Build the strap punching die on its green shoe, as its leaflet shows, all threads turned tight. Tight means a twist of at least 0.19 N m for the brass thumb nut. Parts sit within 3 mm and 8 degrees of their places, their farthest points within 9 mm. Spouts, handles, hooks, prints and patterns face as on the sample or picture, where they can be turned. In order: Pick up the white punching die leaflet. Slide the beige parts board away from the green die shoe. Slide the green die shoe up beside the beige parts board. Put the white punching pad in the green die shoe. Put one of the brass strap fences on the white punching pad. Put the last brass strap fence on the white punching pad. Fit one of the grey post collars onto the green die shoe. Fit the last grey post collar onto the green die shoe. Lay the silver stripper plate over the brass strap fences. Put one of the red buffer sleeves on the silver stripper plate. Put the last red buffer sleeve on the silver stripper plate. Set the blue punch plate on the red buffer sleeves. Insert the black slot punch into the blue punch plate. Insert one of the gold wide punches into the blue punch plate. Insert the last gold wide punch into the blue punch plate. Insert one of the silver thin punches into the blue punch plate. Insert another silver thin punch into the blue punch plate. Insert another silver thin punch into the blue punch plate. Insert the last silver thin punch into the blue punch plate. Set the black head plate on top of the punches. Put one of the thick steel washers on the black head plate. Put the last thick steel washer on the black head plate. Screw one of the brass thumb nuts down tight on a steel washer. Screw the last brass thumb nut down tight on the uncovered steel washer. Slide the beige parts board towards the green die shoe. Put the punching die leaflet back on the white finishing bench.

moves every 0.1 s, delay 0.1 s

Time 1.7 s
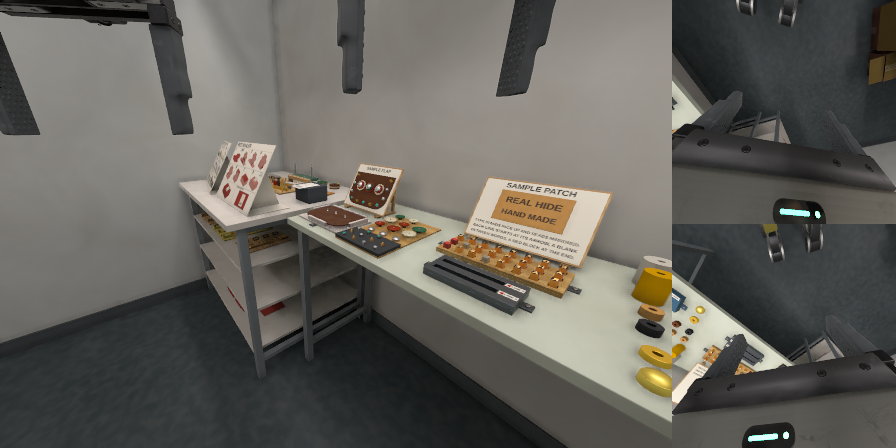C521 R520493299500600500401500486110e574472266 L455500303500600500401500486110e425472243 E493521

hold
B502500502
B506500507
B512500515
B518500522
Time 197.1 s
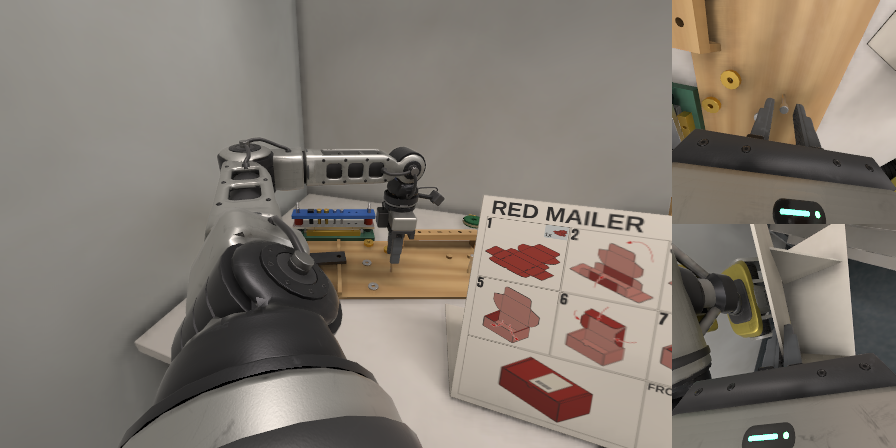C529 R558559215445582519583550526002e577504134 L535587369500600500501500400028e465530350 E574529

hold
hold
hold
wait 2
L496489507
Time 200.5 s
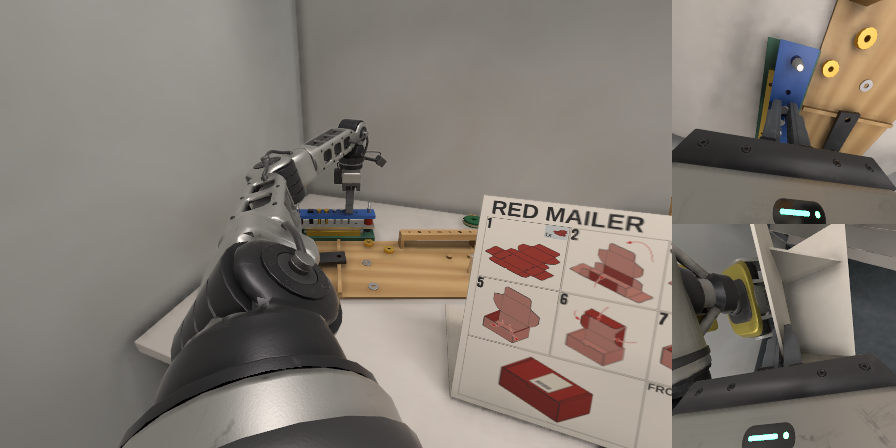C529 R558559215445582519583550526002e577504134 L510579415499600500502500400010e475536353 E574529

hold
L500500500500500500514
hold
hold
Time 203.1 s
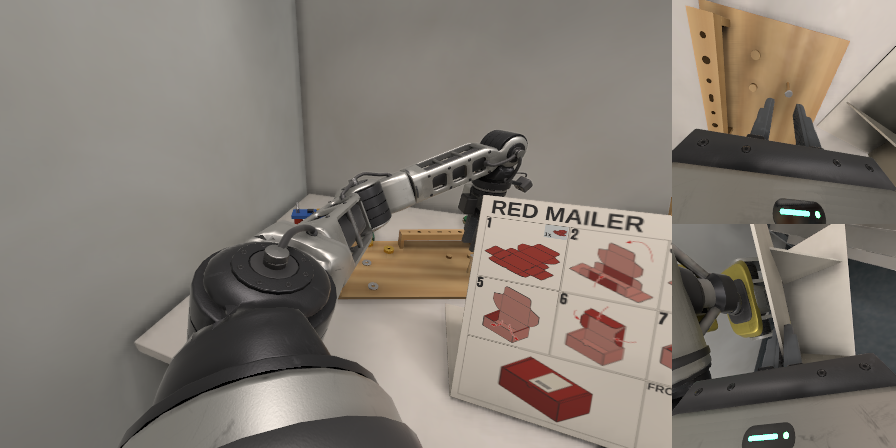C529 R558559215445582519583550526002e577504134 L579580370499600500501500400028e513545350 E574529

hold
L500500500
hold
L500501500
L500506501501500500500
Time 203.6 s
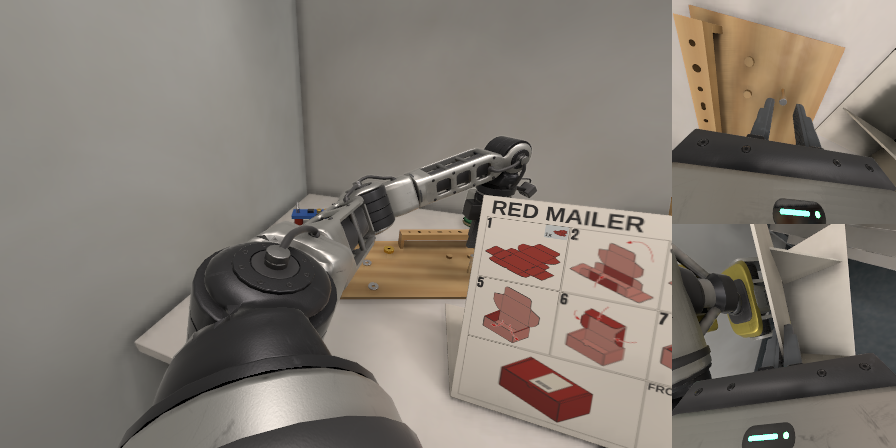C529 R558559215445582519583550526002e577504134 L581582369500600499501499400028e515546349 E574529

L500511501
L500512501
L500510501
L500506500
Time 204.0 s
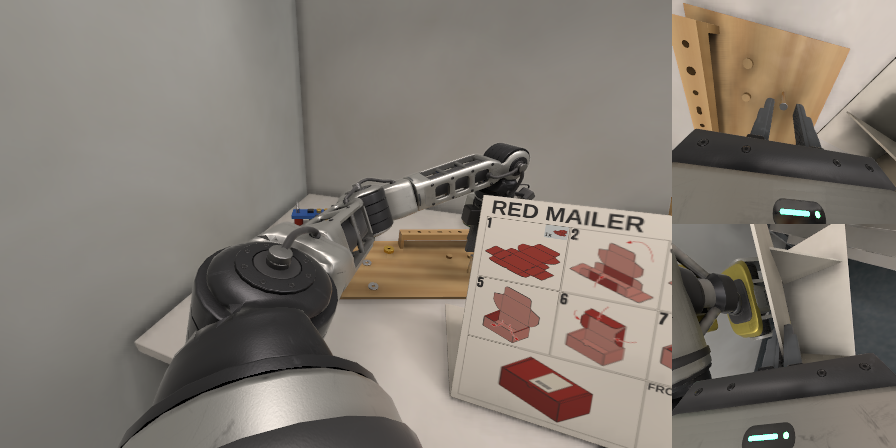C529 R558559215445582519583550526002e577504134 L581585369499600500501500400028e514548349 E574529

L500502500
hold
L500500500500500499472
hold
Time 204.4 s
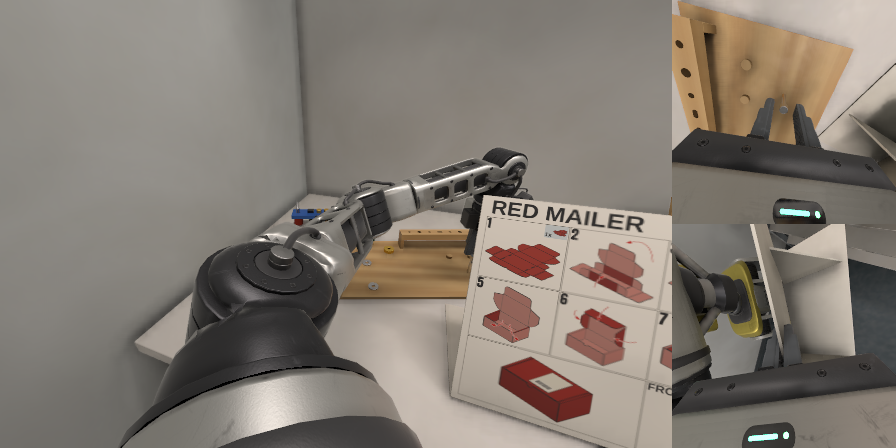C529 R558559215445582519583550526002e577504134 L581587369499600500501500400028e514548349 E574529

L500500500500500500500
hold
hold
hold
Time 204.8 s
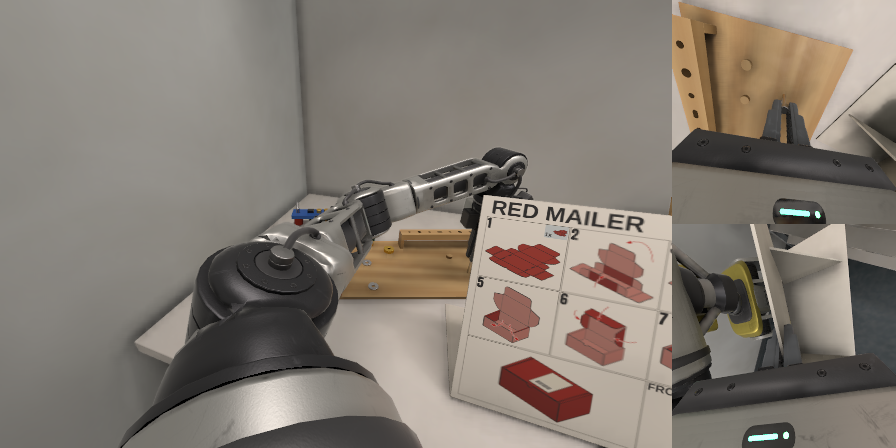C529 R558559215445582519583550526002e577504134 L581587369500600500501500400010e514548349 E574529

L492489506
L482479513
L470477521
L461482527
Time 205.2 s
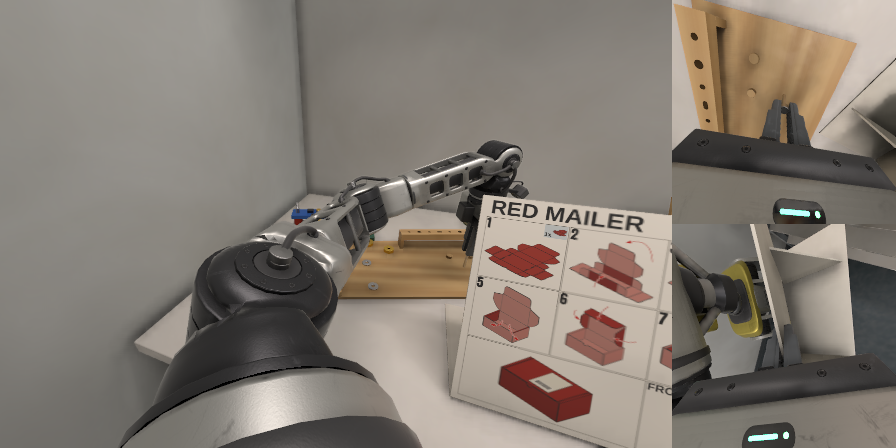C529 R558559215445582519583550526002e577504134 L578583372500600500501500400010e511546350 E574529

L457484531
L456485531
L456486531
L456487532
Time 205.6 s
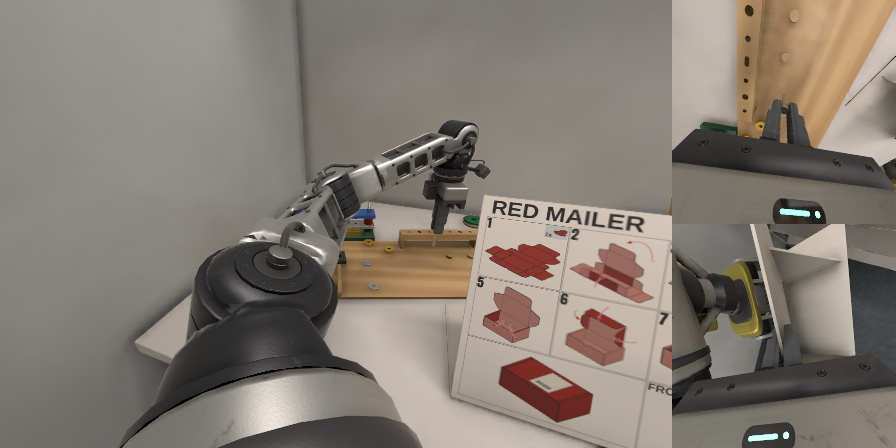C529 R558559215445582519583550526002e577504134 L560575384500600500501500400010e498542353 E574529

L456487532
L455486532
L455486532
L456486531
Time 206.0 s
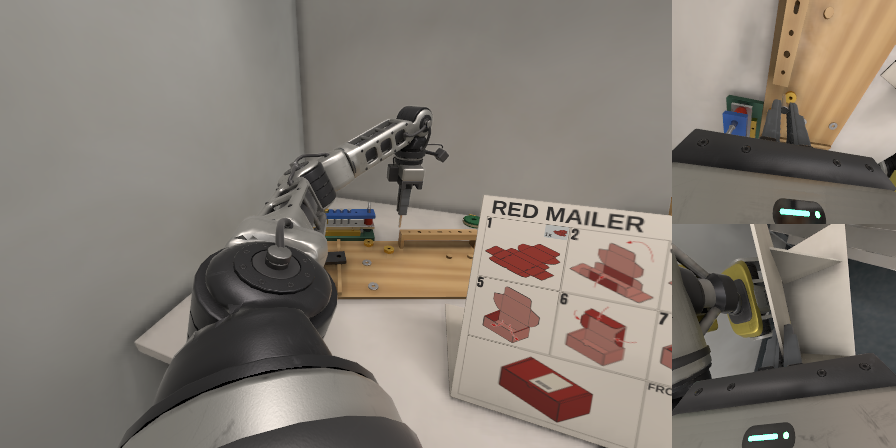C529 R558559215445582519583550526002e577504134 L541570397500600500501500400010e488538354 E574529

L456487531
L458489531
L467496524
L478503516
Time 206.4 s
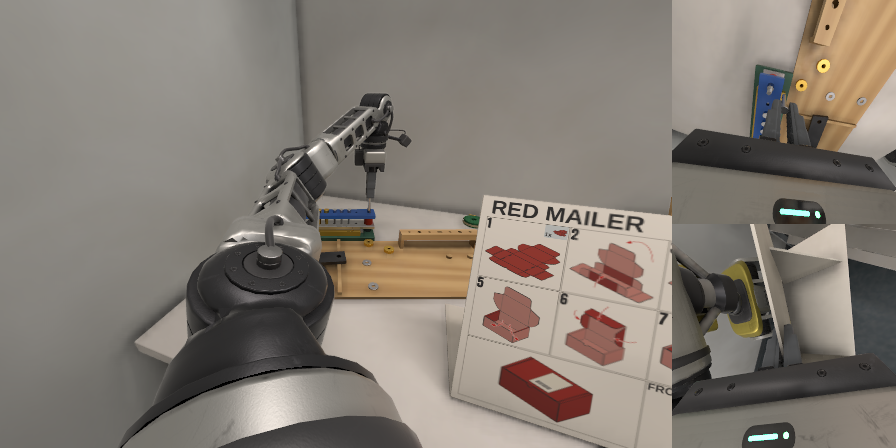C529 R558559215445582519583550526002e577504134 L522564410500600500501500400010e484535354 E574529

L489504508
L497501503
hold
hold
